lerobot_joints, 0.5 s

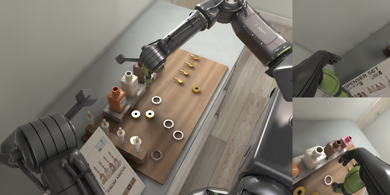R joints 111 22 -112 98 81 -100 133, 505 -148 174, 0 0 -100, 46 -89 0, 54, tips 15 12 124, 24 81 125, 7 81 125, -10 41 66, -22 39 59. L joints -12 126 35 95 112 -70 25, 466 355 411, 0 0 -100, -100 0 0, 96, tips 15 12 123, 21 -106 124, 4 -106 125, -13 -107 122, -28 -104 102. Torso joints 441. Base. Camera 158 455 920, 32 -54 -78, -86 -51 -1
{"right_j1.pos": 111.1, "right_j2.pos": 22.4, "right_j3.pos": -111.6, "right_j4.pos": 97.9, "right_j5.pos": 80.9, "right_j6.pos": -100.1, "right_j7.pos": 133.3, "right_grip.pos": 56, "right_thumb_x.pos": 15.1, "right_thumb_y.pos": 12.3, "right_thumb_z.pos": 124.2, "right_index_x.pos": 23.8, "right_index_y.pos": 81.4, "right_index_z.pos": 125.2, "right_middle_x.pos": 6.6, "right_middle_y.pos": 81.1, "right_middle_z.pos": 124.7, "right_ring_x.pos": -10.1, "right_ring_y.pos": 40.6, "right_ring_z.pos": 65.6, "right_little_x.pos": -21.7, "right_little_y.pos": 38.8, "right_little_z.pos": 59.5, "left_j1.pos": -12.1, "left_j2.pos": 125.5, "left_j3.pos": 35.3, "left_j4.pos": 94.6, "left_j5.pos": 112.2, "left_j6.pos": -70.1, "left_j7.pos": 25.2, "left_grip.pos": 100, "left_thumb_x.pos": 15.0, "left_thumb_y.pos": 12.0, "left_thumb_z.pos": 123.1, "left_index_x.pos": 21.1, "left_index_y.pos": -105.7, "left_index_z.pos": 124.2, "left_middle_x.pos": 4.0, "left_middle_y.pos": -106.2, "left_middle_z.pos": 125.3, "left_ring_x.pos": -12.6, "left_ring_y.pos": -106.9, "left_ring_z.pos": 121.5, "left_little_x.pos": -28.2, "left_little_y.pos": -104.4, "left_little_z.pos": 102.2, "t1.pos": 440.7, "forward.pos": 0.0, "left.pos": 0.0, "turn_left.pos": 0.0}

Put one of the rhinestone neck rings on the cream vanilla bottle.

{"right_j1.pos": 102.5, "right_j2.pos": 25.2, "right_j3.pos": -118.5, "right_j4.pos": 103.6, "right_j5.pos": 72.1, "right_j6.pos": -93.3, "right_j7.pos": 141.2, "right_grip.pos": 56, "right_thumb_x.pos": 15.2, "right_thumb_y.pos": 12.1, "right_thumb_z.pos": 124.2, "right_index_x.pos": 23.8, "right_index_y.pos": 81.6, "right_index_z.pos": 125.2, "right_middle_x.pos": 6.5, "right_middle_y.pos": 81.2, "right_middle_z.pos": 124.7, "right_ring_x.pos": -10.1, "right_ring_y.pos": 40.5, "right_ring_z.pos": 64.9, "right_little_x.pos": -21.5, "right_little_y.pos": 38.8, "right_little_z.pos": 59.6, "left_j1.pos": -12.2, "left_j2.pos": 125.6, "left_j3.pos": 35.3, "left_j4.pos": 94.4, "left_j5.pos": 112.2, "left_j6.pos": -70.1, "left_j7.pos": 25.2, "left_grip.pos": 100, "left_thumb_x.pos": 15.0, "left_thumb_y.pos": 11.9, "left_thumb_z.pos": 123.1, "left_index_x.pos": 21.1, "left_index_y.pos": -105.6, "left_index_z.pos": 124.2, "left_middle_x.pos": 4.0, "left_middle_y.pos": -106.2, "left_middle_z.pos": 125.3, "left_ring_x.pos": -12.6, "left_ring_y.pos": -106.9, "left_ring_z.pos": 121.5, "left_little_x.pos": -28.2, "left_little_y.pos": -104.3, "left_little_z.pos": 102.2, "t1.pos": 440.2, "forward.pos": 0.0, "left.pos": 0.1, "turn_left.pos": 0.0}
